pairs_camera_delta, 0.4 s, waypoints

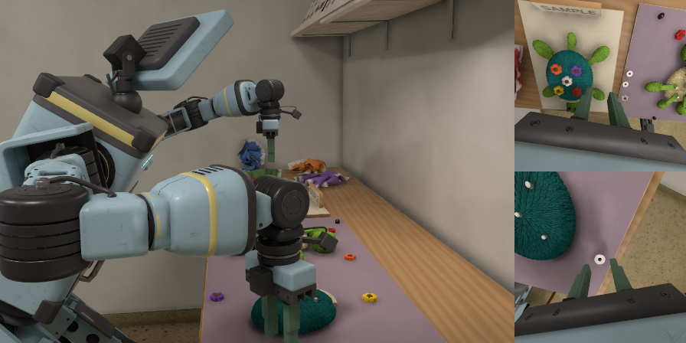R 36 247 724, 3 98 19, 60 13 -79, 36. L 45 -45 1503, 3 98 18, -5 19 -98, 28. Base. Camera 440, -3 -98 -19

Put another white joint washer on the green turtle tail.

R: position x=+1 y=+9 z=+2 rotation rx=-0.1 ry=+0.5 rz=-0.3 | L: position x=+0 y=-1 z=+0
